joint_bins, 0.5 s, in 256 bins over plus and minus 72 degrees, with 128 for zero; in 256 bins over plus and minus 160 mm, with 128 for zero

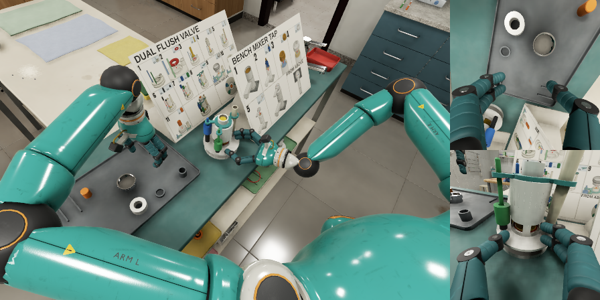R joints 115 38 -113 117 162 59 25, 521 111 47, 69 68 -23, 72 -68 14, 50, tips 0 -34 146, 12 33 147, -12 33 146. L joints 118 93 -89 99 -74 88 79, 491 381 118, 0 0 -100, 67 75 0, 68, tips 0 45 146, 12 -40 147, -12 -40 147. Torso joints 408. Base. Camera 74 313 666, 56 -22 -80, -28 -96 6

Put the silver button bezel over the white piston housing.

125 127 128 126 126 128 128 103 128 128 128 128 128 128 128 128 128 115 139 125 125 126 116 115 117 128 127 127 128 130 128 128 131 128 128 128 128 128
